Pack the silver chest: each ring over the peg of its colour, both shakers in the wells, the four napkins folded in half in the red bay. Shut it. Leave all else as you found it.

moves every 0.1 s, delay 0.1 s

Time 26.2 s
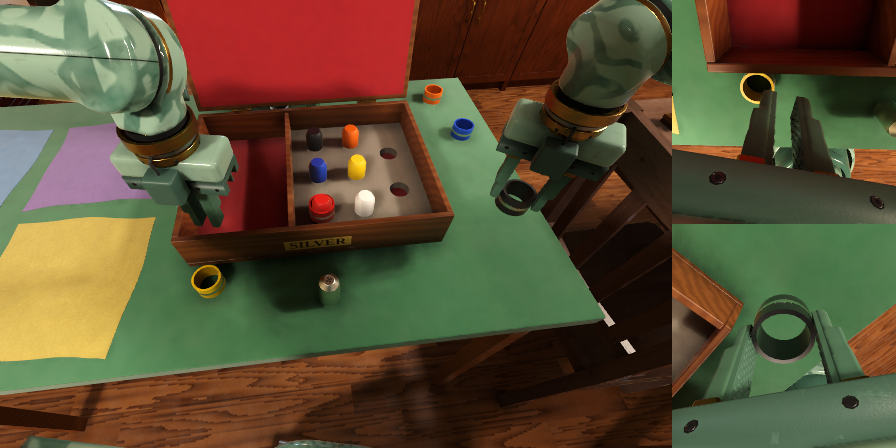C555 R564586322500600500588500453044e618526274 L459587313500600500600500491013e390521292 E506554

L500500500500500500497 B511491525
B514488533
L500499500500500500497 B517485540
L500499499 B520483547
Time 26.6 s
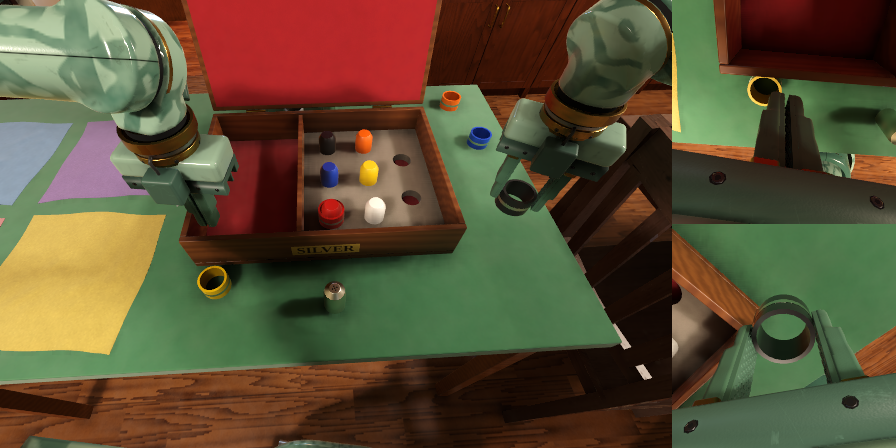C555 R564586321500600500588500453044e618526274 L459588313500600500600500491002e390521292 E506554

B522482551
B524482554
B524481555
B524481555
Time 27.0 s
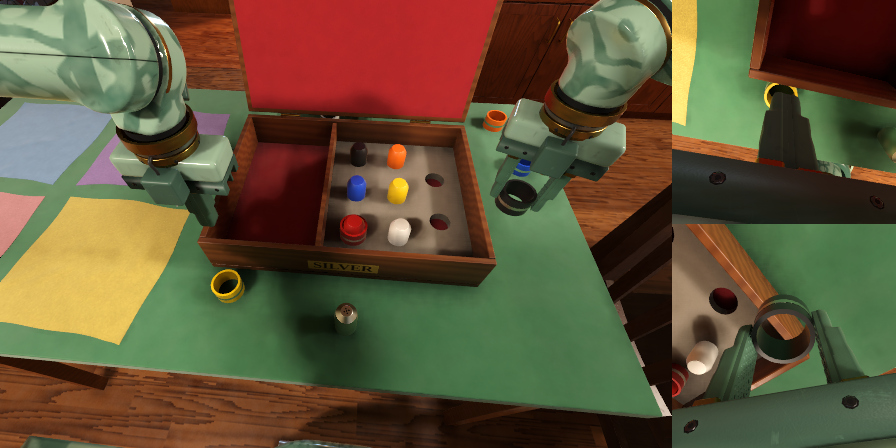C555 R564586322500600500588500453044e618526274 L459587313500600500600500491000e390521292 E506554

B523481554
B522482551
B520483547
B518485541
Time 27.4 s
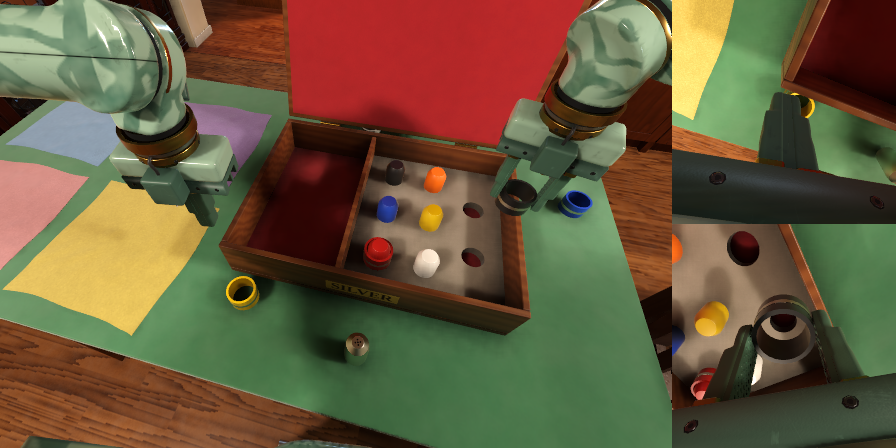C555 R564586321500600500588500453044e618526274 L459587313500600500600500491000e390521292 E506554

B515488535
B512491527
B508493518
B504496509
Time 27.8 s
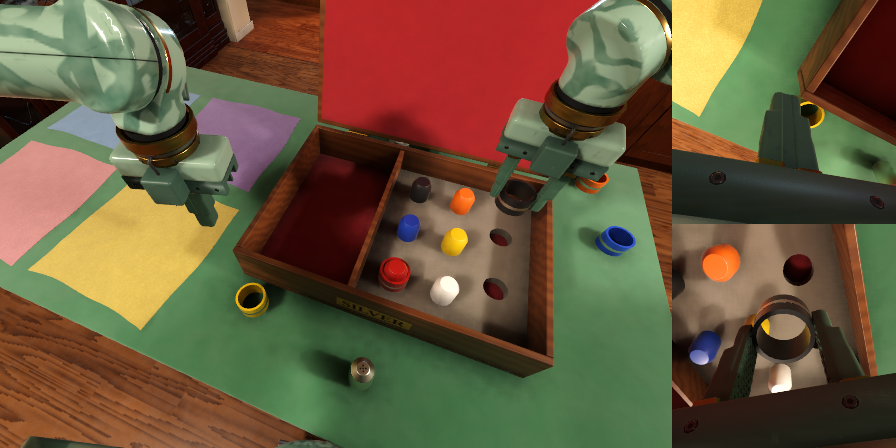C555 R564586321500600499588500453044e618526274 L459587313500600500600500491000e390521292 E506554

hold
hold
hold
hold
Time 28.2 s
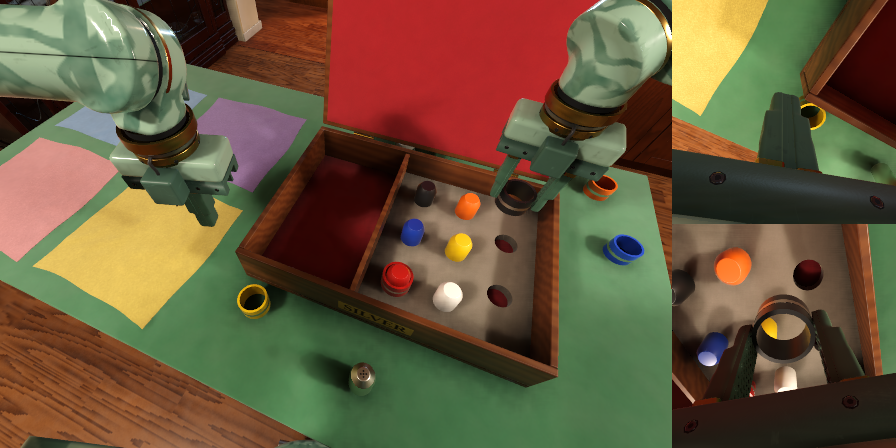C555 R564586322500600500588500453044e618526274 L459587313500600500600500491000e390521292 E506554

R500500500 L501500499500500500540
R496500503 L502501497500501500540
R492502507500501500500 L503502494500502500540
R487503512500503500500 L506504490500504500540
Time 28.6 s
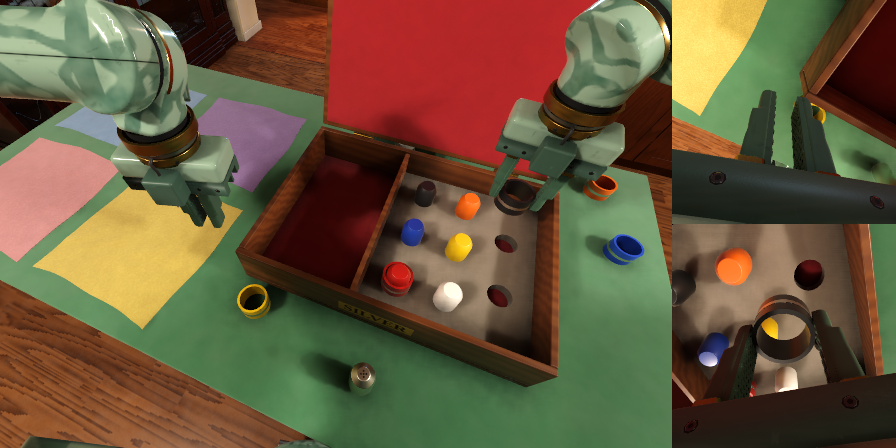C555 R563586322500600500588500453044e618526275 L459588312500600500600500491030e390521292 E506554

R483505515501504500500 L509506487500506500533
R479506520501506500500 L511507484500509500500
R476507524501508500500 L513508481500511500500
R474508525501508500500 L514509480500512500500
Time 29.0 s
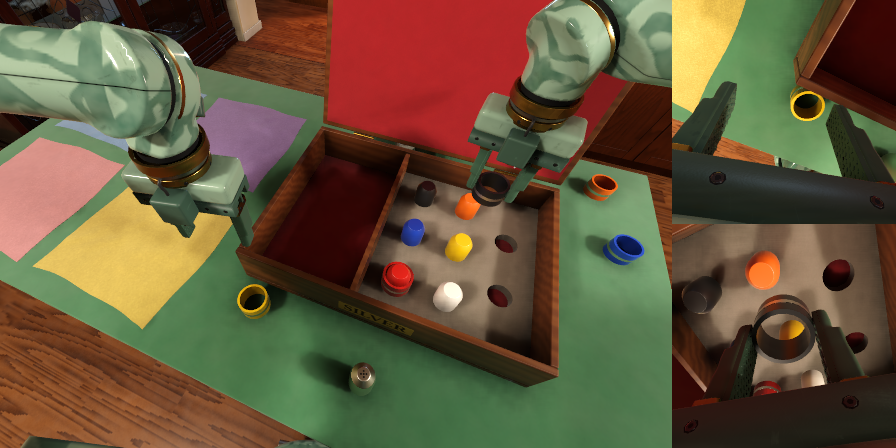C555 R556588329500600500585500448044e611527282 L463590307500600500598500482073e392522294 E506554

R474507525501508500500 L513509480500511500500
R477506522501506500500 L512508483500509499500
R481505518501505500500 L510507486500507499500
R486504513 L507504489500505500500
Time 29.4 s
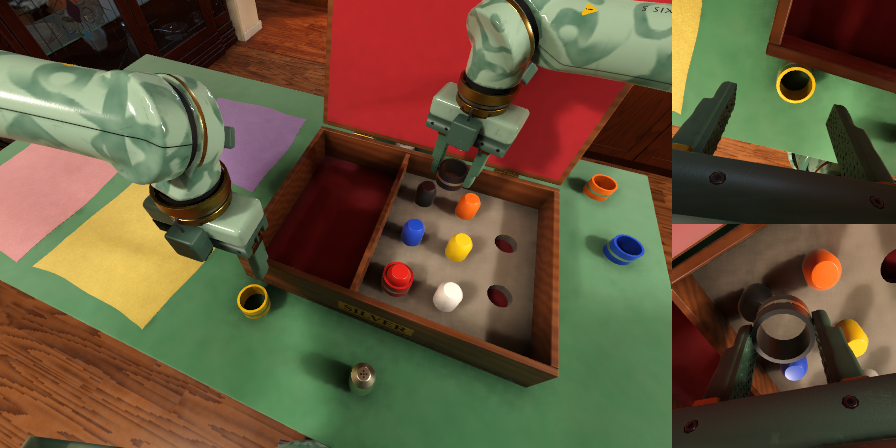C555 R545592339500600499579499438044e598530290 L468594299500600500594500466073e397524298 E506554

R490503509501502501500 L505503491500503500500
R495501505
L501500498
hold
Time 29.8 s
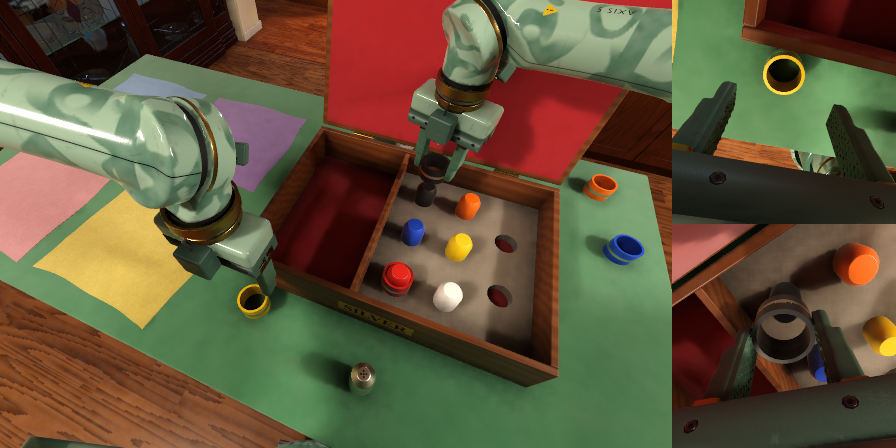C555 R540594344500600500576500436044e593531293 L471596295500600500592500461073e400525300 E506554

R500499499
L500500500
R500501499 L500502500
R500503498 L500505499
R500506497 L500509498
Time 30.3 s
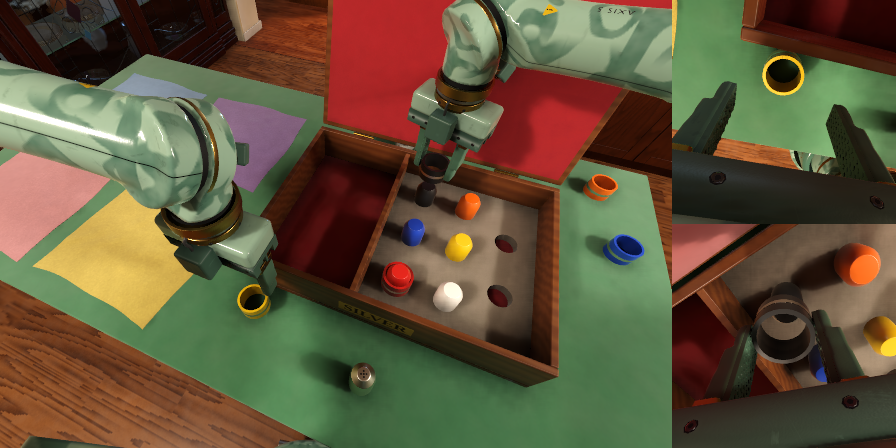C555 R540594344499600500577501436044e593531293 L471596296500600500592500462073e400525300 E506554

R500508497 L499512498
R500511498 L499516498
R500513498 L500518498
R500513499 L500519499
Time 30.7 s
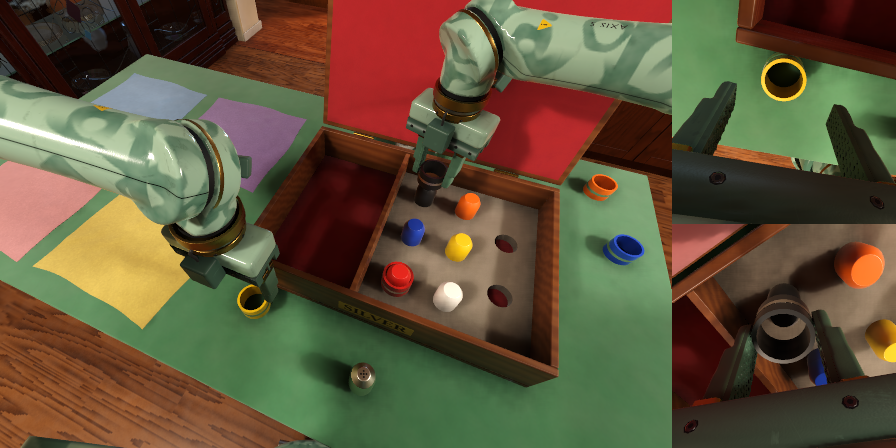C555 R540597343500600500577501436044e593533293 L471602295500600500592500462073e400529301 E506554

R500513499 L500519499
R500513499 L500519499
R500513500 L500518499
R500511500 L499516499
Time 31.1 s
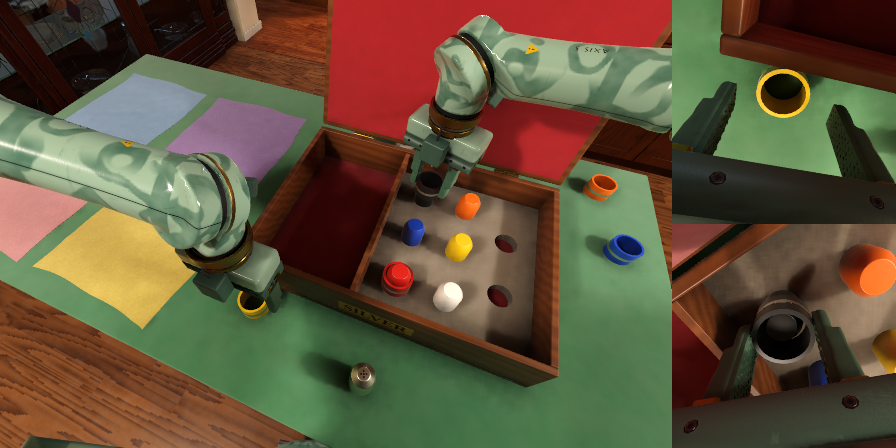C555 R540603342500600500577501436044e593537293 L471610295500600500592500462073e401535301 E506554

R500509499 L499513499
R500507499 L500510500
R500505499 L500507500
hold
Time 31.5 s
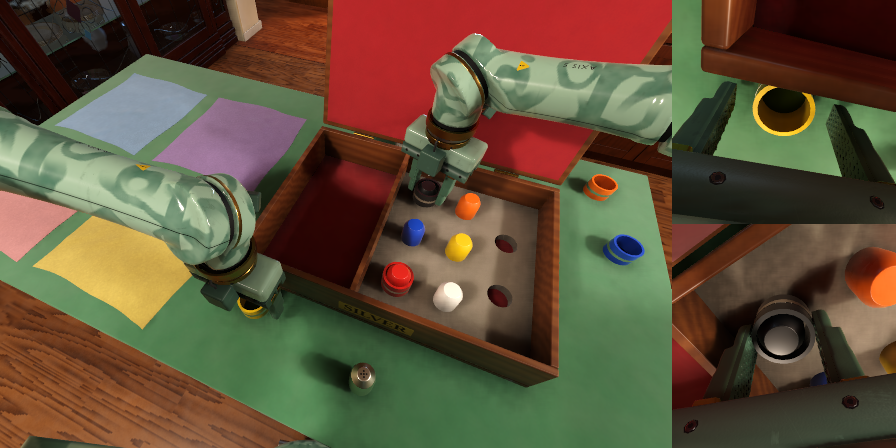C555 R540608343500600500577501436044e593539293 L471616295500600500592500462073e401539302 E506554

hold
hold
R500500500500500499510 L500500499501500500495
hold
L500500499500501500495
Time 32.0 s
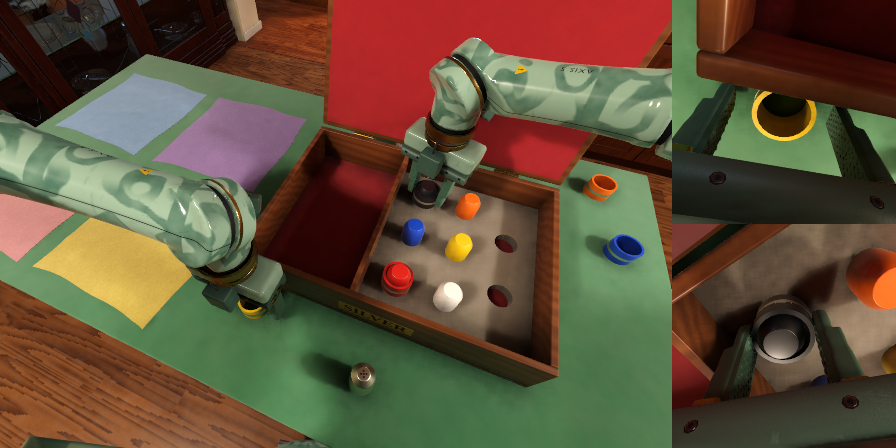C555 R540609343500600500576500436044e592540293 L471617295500600500592500462068e401540301 E506554

R500499499
L500499500500500500495
hold
L500499500500500500495
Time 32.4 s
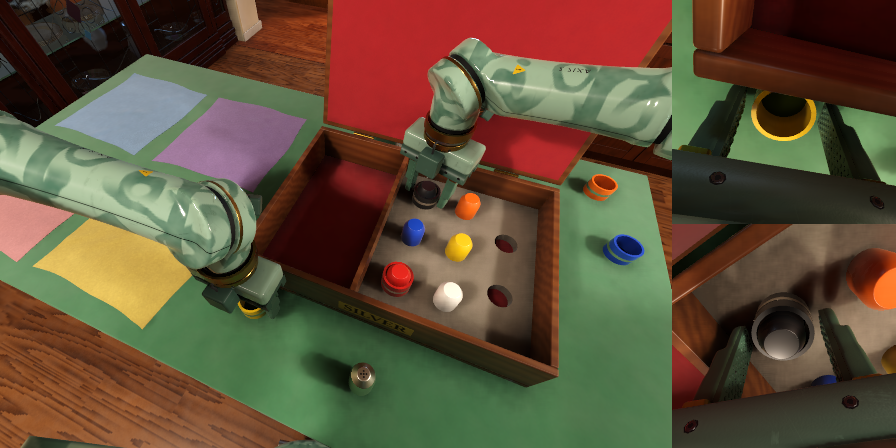C555 R540609343500600500577500436054e592539294 L471617295500600500592500461058e401540302 E506554

hold
L500500499500500500495
L500500499
L500500499500500500495
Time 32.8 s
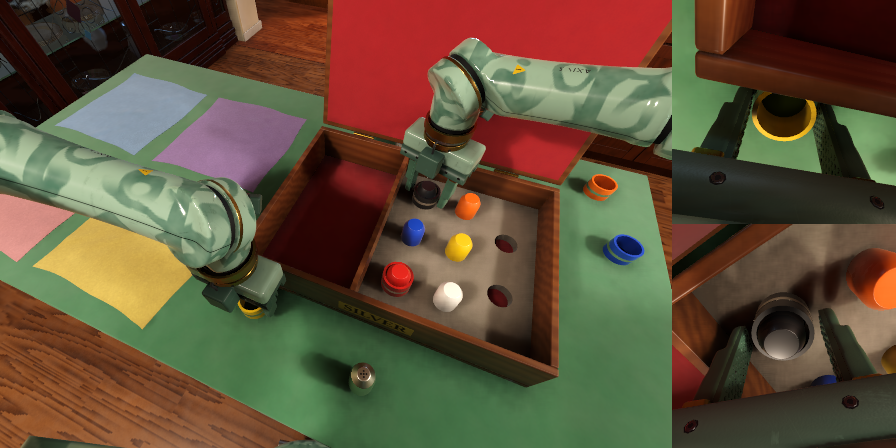C555 R540609343500600500577500436054e592539294 L471617295500600500592500461048e401540301 E506554

hold
L500499500500500500495
hold
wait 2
R500494499 L500494499
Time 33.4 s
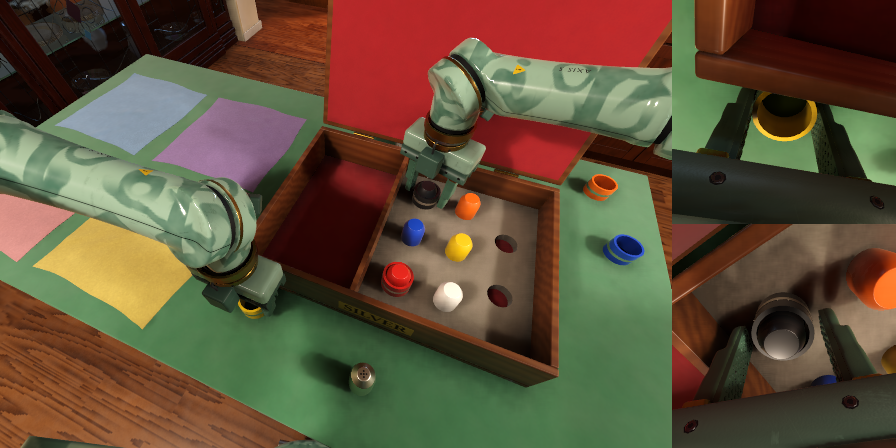C555 R540609343500600500577500436054e592539294 L471617295500600500592500461044e401540302 E506554

R500487499 L500486499
R500480500 L501478499
R501474500 L501472499
R505468497 L500465498
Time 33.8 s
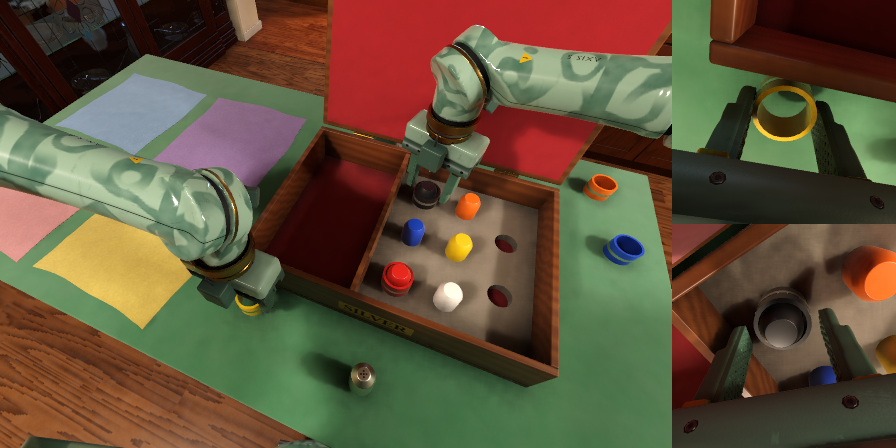C555 R540604343500600500577500436054e593537293 L471612295500600500592500461044e401536301 E506554

R510465495 L501459498
R519469491 L503457498
R527477488499500501500 L507459500
R534487487 L519468504
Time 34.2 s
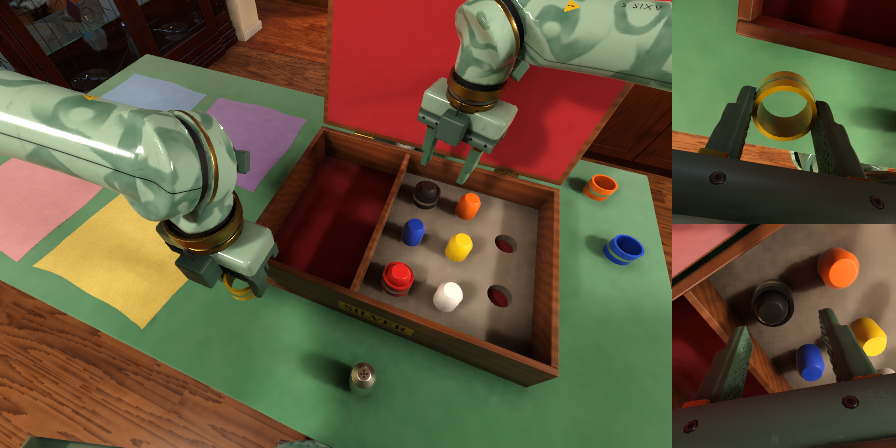C555 R545591341500600501577500436054e598528291 L471595294500600501592500461044e400524300 E506554

R537493487500500500518 L531478508500501500500
R538496488 L539489511500502500500
R538497488 L541496512500503500500e542499516
R538498488499500500500 L542499512500503500500e542505515
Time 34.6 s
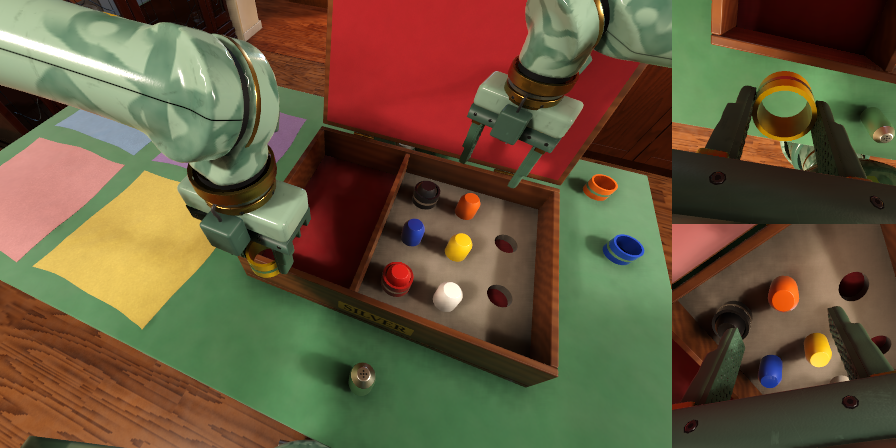C555 R560586335500600501577501436072e610526282 L483585297499600500592500460044e412515304 E506554

R538498488 L542500512501503499500e539505512
R538499488 L542501511501503499500
R539499488 L542501511500504499500
R538500488 L542501511500504499500
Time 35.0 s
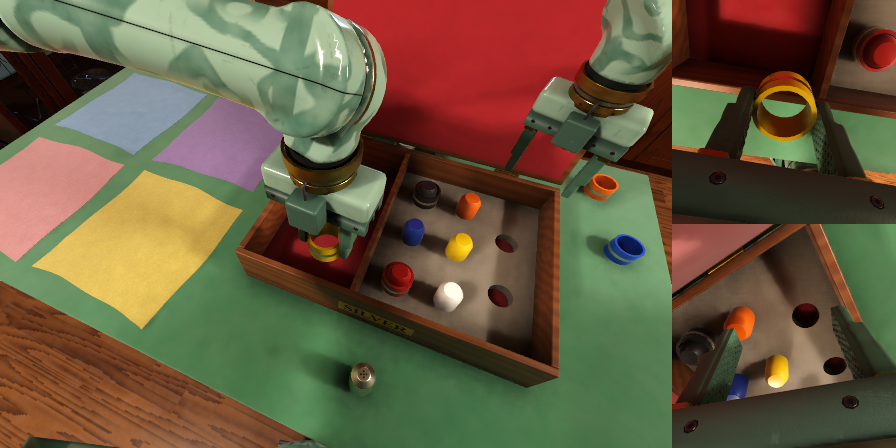C555 R577586330499600500577501436072e620526272 L501585302499600500590501456044e430516309 E506554

R538501488 L542501511501504500500
R538501488 L542502512501504500500
R538502488 L542502512501503499500
R538503488 L542503512501503499500
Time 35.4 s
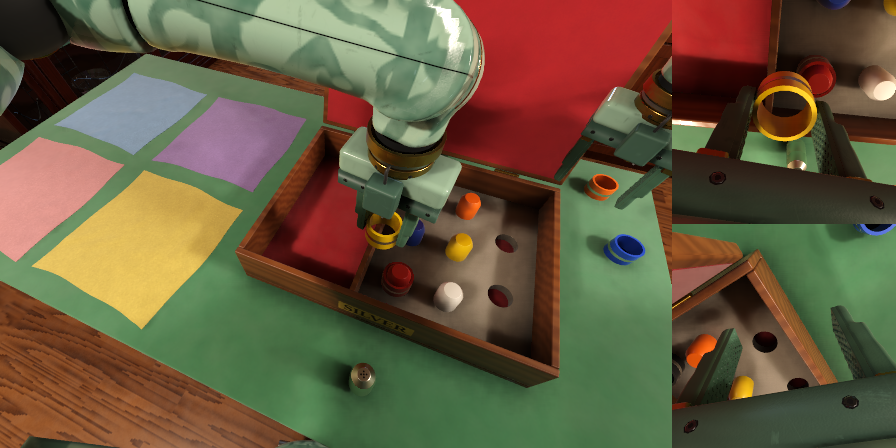C555 R594586325499600500577501436072e628526261 L519586307499600499587501450044e448518310 E506554

R538505488 L542503512501503499500
R537509489 L542504512501503500500
R535512490 L540505511501503500500
R529515492499500499500 L534508510
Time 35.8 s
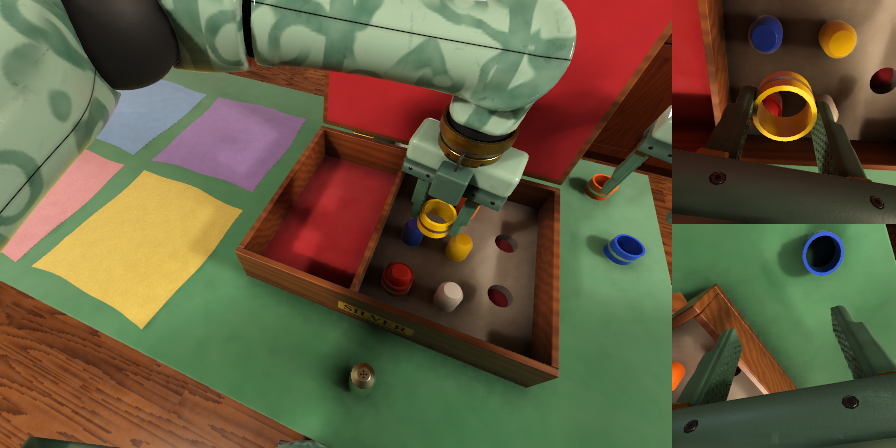C555 R610589321499600500577501436072e633529252 L538587311499600499584500446044e466522307 E506554

R521517494 L526511508501501499500
R513514496 L514513505501501499500
R509510497 L505513503
R504505498 L500509501
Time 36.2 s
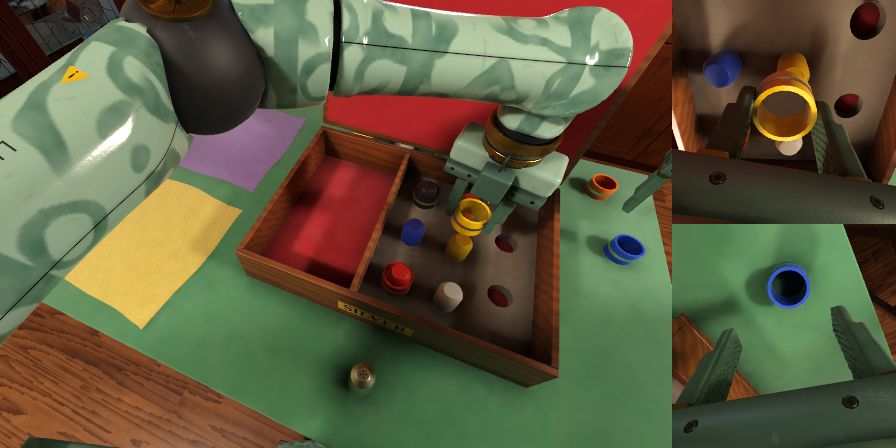C555 R620595318499600499577500436072e634531248 L549591314500600500583500444044e478528302 E506554

hold
hold
R500499500
R500500500
R500502500 L501501499
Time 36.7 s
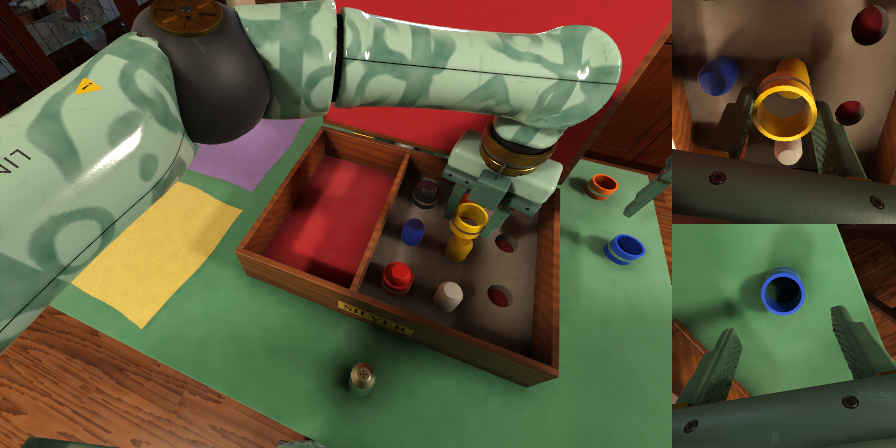C555 R621597318500600499577500436072e635532247 L550593315500600500583500444044e478530302 E506554

R500504500 L502502497
R500508501 L503504496
R500511501 L504507496
R501514501 L503511498
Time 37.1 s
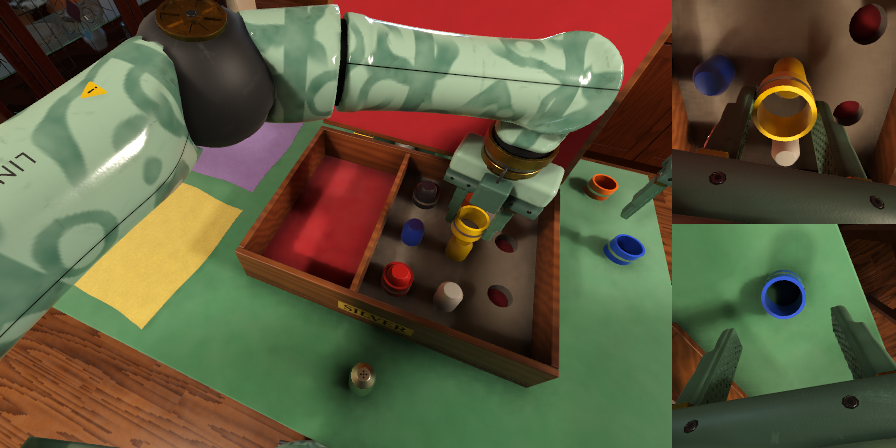C555 R621599318500600499577500436072e635533248 L550595314500600500583500444044e479531302 E506554

R501516500 L500513500
R501517500 L499515500500501500500
R500517500 L499515499
R500517500 L500515499
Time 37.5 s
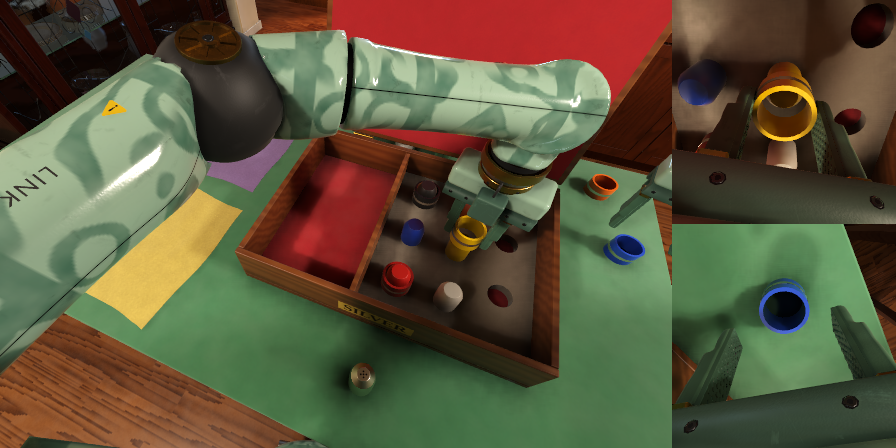C555 R622606319500600499577500436072e634535249 L551600313500600500583500444044e480534302 E506554

R500517500 L500514499
R500515500 L500512500
R500512499 L500510500
R500509499 L499507500
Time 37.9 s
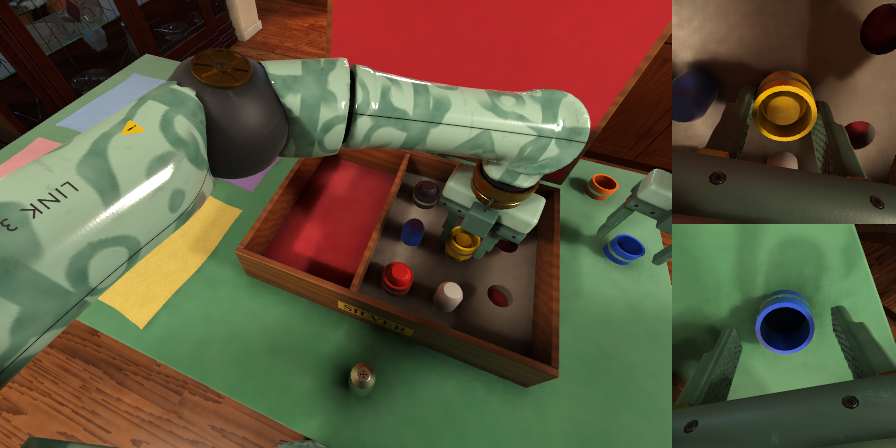C555 R622614319500600499577500436072e634537251 L551607313500600500583500444044e480538301 E506554

R499506499 L499505499
R499503500
hold
hold
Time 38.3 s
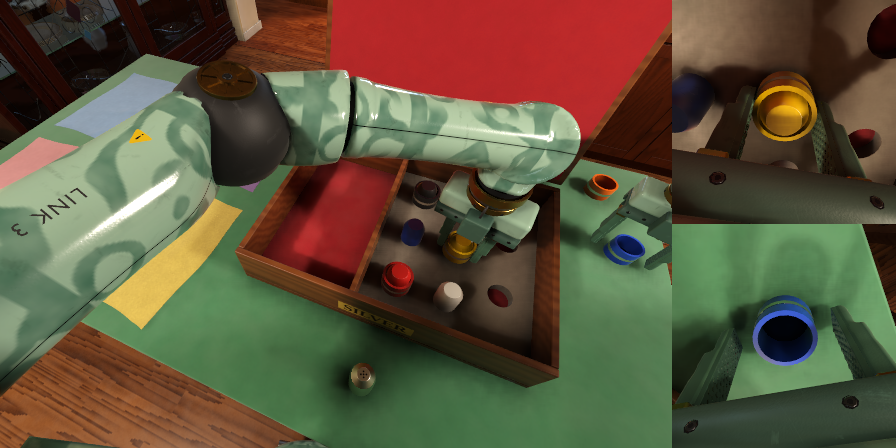C555 R622617319500600500577500436072e633539251 L551609313500600500583500444044e480540301 E506554

R500499499
R500499499500500500495 L500500500500500500510
hold
R500499500500500500495
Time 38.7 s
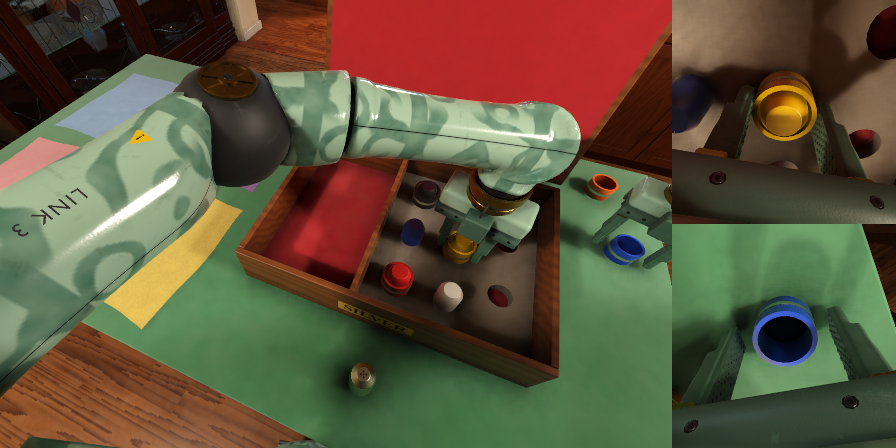C555 R622617319500600499577500436067e633539251 L551609313500600500583500444055e480540301 E506554

hold
R499499499500500500495
hold
R500499500500500500495
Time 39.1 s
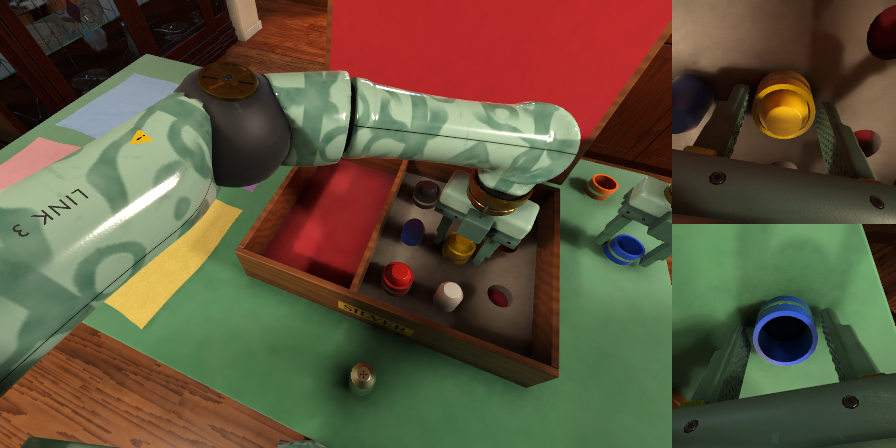C555 R622617319500600499577500436057e633539251 L551609313500600500583500444054e480540301 E506554

hold
R500500500500500500495
hold
R500499499500500500495
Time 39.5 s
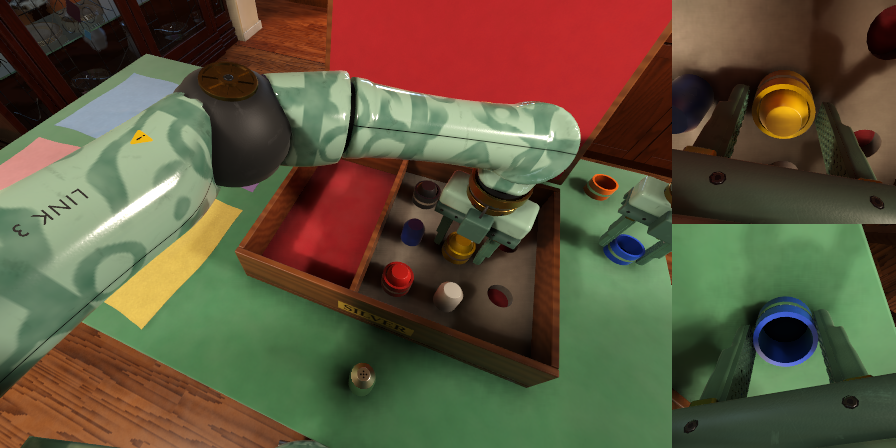C555 R622617319500600499577500436047e633539251 L551609313500600500583500444054e480540301 E506554

hold
R499499499501500500495
hold
R500499500500500500500
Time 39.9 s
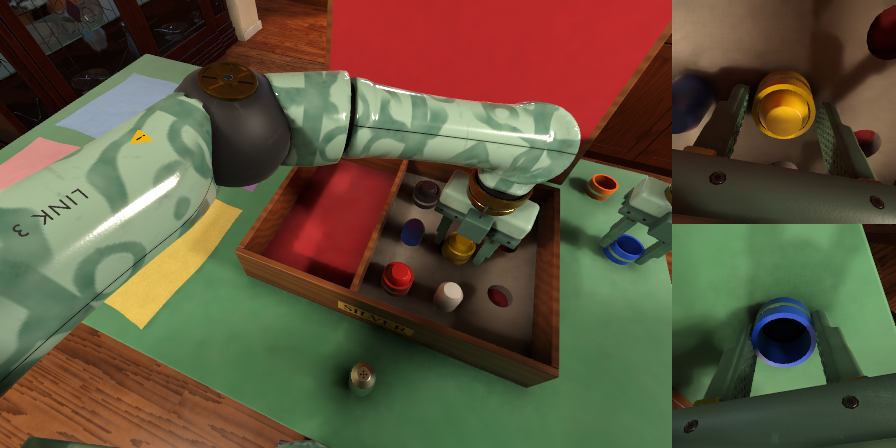C555 R622617319499600500577500436043e633539251 L551609313500600500583500444054e480540301 E506554

hold
hold
hold
R500494499 L500493499
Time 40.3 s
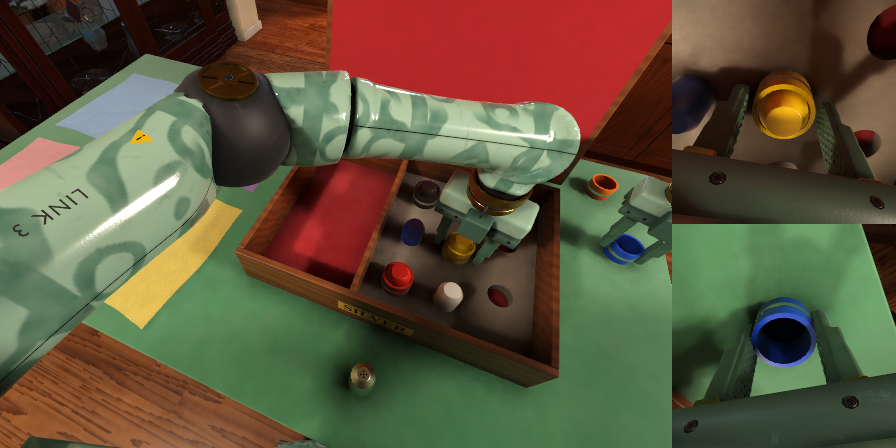C555 R622617319499600500577500436043e633539251 L551609313500600500583500444054e480540301 E506554

R499487499 L500486499
R499479499 L499478499
R500472499 L498472500
R499465499 L494466500
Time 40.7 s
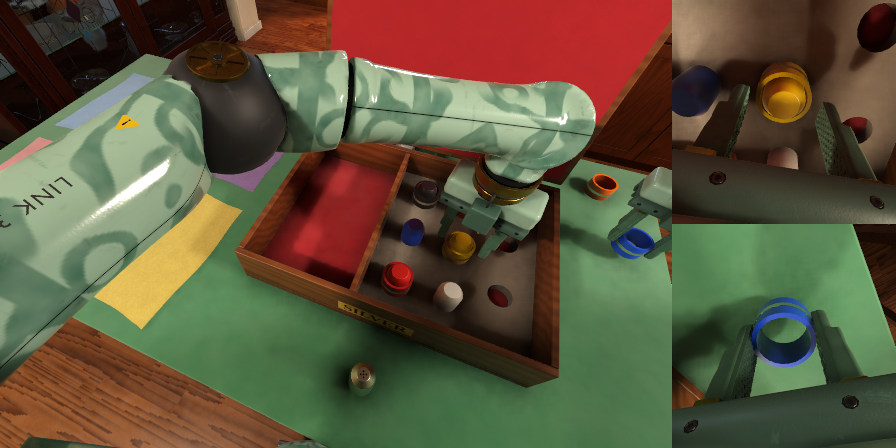C555 R622610319500600500577500436043e634537250 L551602313500600500583500444054e480537302 E506554

R498460498 L488462501
R495458498 L478464502500499500500
R490459499 L470471503
R478468500 L463479503500498500500
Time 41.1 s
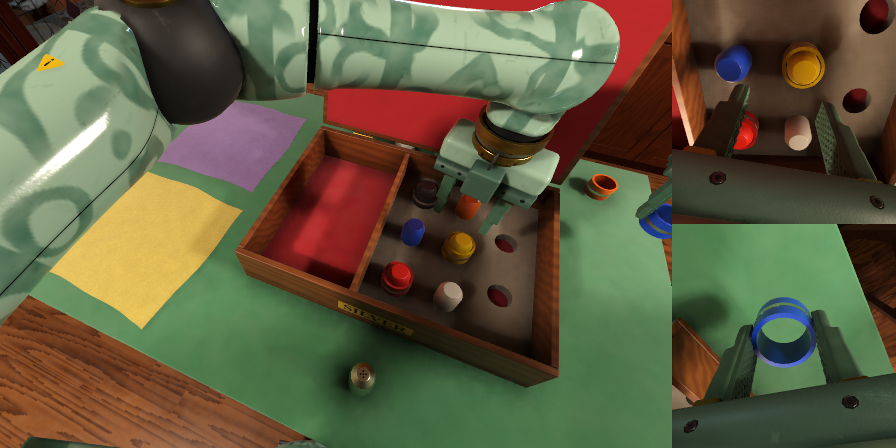C555 R620593318499600500577501436043e635532247 L544588314500600500583500444054e473527304 E506554

R467478500 L459485502499497500500
R460488500 L457489501499497500500
R458495501e493492515 L457491501499497501518
R457498502e492494517 L457493500500496501500
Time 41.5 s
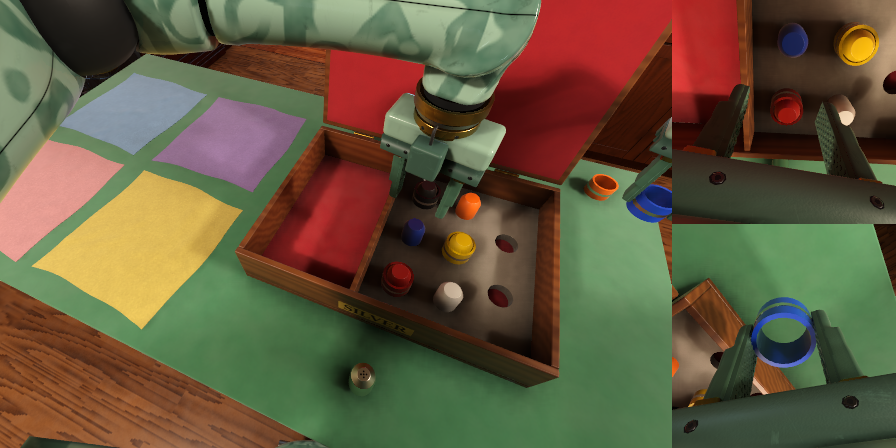C555 R606585318500600500577500436043e633529250 L527581315501600500585500447054e456520309 E506554

R457499501 L456494500500495501500
R456501501 L456495501499495500500
R457500502 L456494501499496500500
R457500502 L456495500499495501500
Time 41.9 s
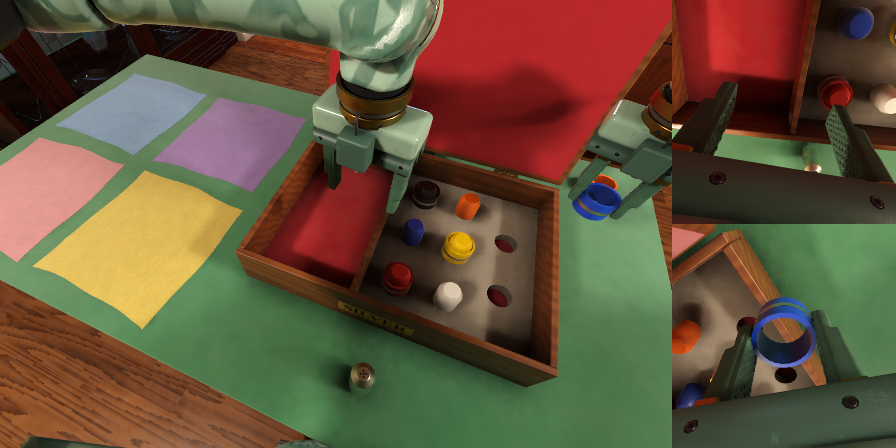C555 R588586319500600499577499436043e629527258 L509579316501600500588500453072e438516310 E506554

R457500501 L456495500500495501500
R457501501 L456495500500495501500
R457500502 L456495500499495500500
R457501501 L456495500499495500500
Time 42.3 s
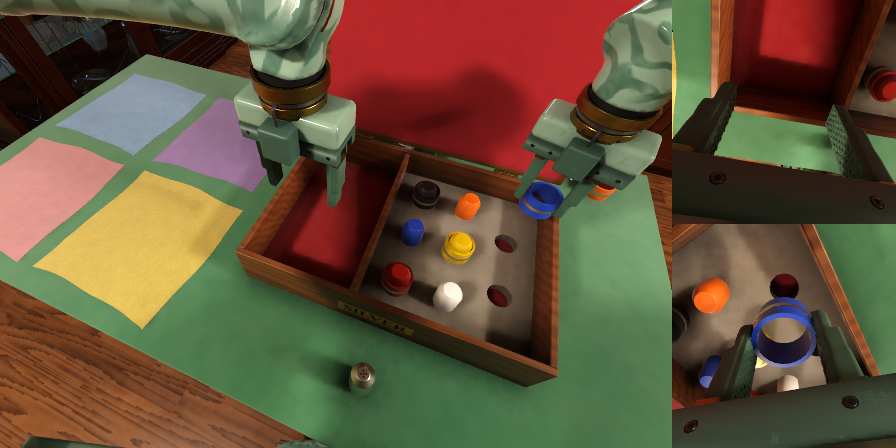C555 R569586320500600499577499436043e623527269 L490576316500600501591500459072e420514306 E506554

R457501501 L456496501500496501500
R458501502501500501500 L456496501500496501500e463504482
R458502502 L456495500499496501500e463506480
R457503502 L456495500500496500500
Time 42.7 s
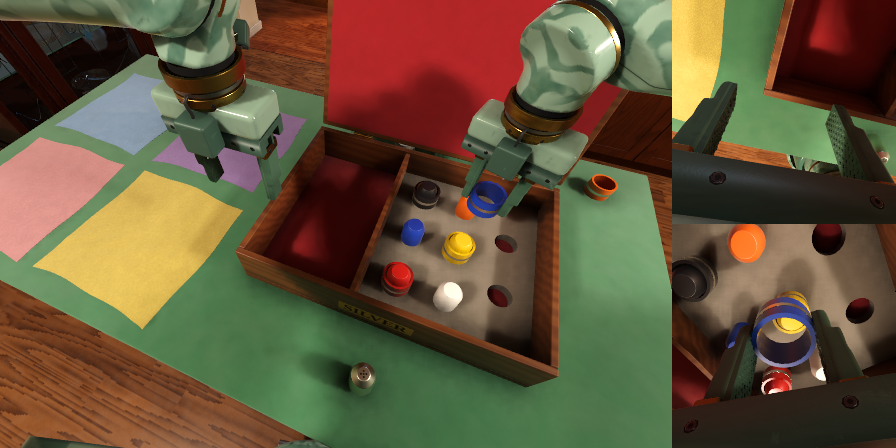C555 R551587321500600500577500436043e613527280 L471574317500600500594500465072e402515299 E506554

R459504501 L458495500500496500500
R465507501 L463496500
R473509501 L469496500500498501500
R485511500 L477498500
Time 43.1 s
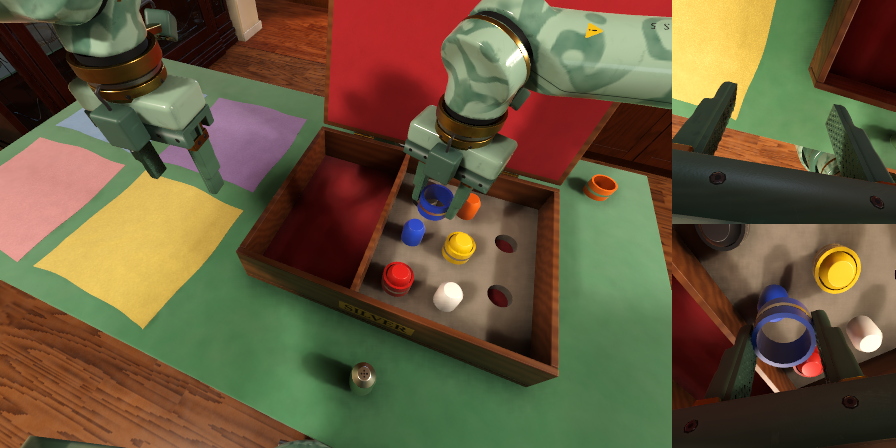C555 R535590321500600500577500436043e601529289 L454573318501600500595499470072e388518289 E506554

R495512499 L484498500500499501500
R500507499 L492498500
R500502500
hold
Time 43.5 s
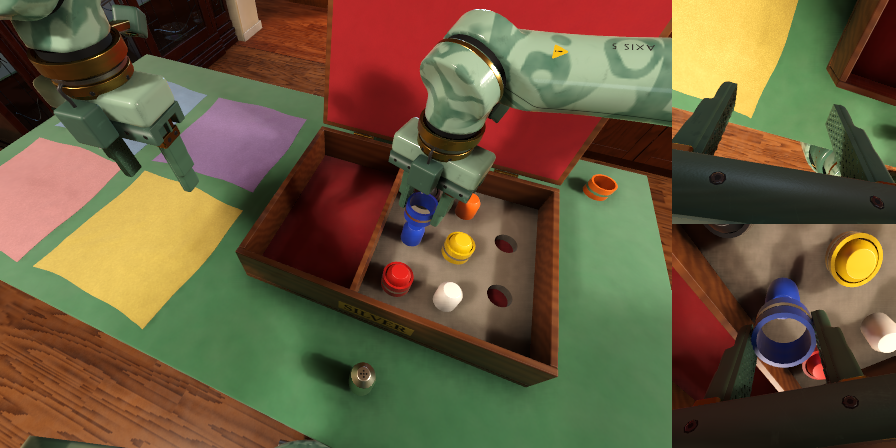C555 R532594321500600500577500436043e598532291 L448572318500600500596500471072e383519284 E506554

hold
R501502500
R502505500
R502508500
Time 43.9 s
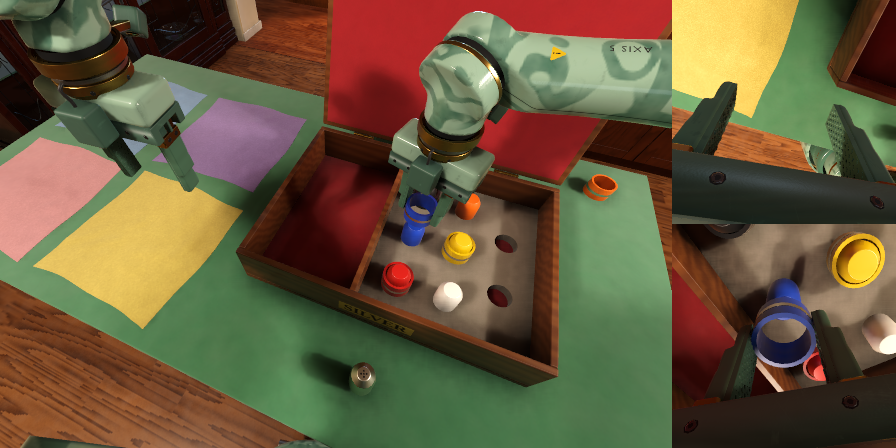C555 R532595322500600500577500436043e598532291 L448572318500600500596500471072e383519284 E506554

R501511500
R500514500
R500516500
R500517499
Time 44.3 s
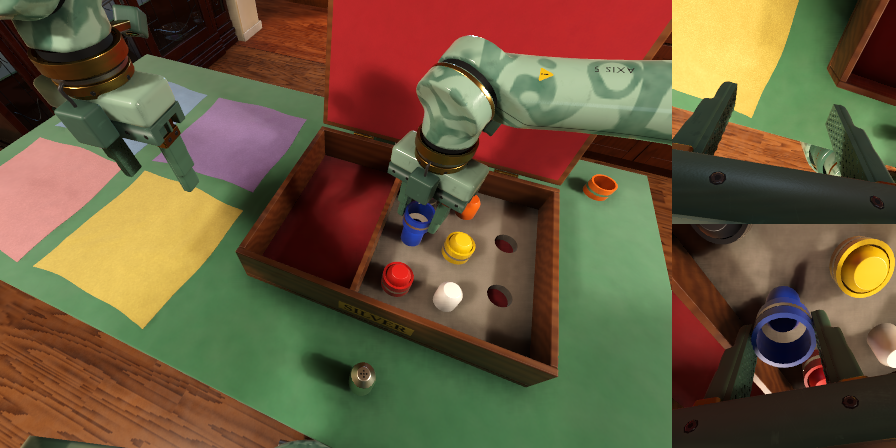C555 R532600322500600500577500436043e598535291 L448572318500600500596500471072e383519284 E506554

R500517499
R500515499
R500512499 L500500499
R500509499
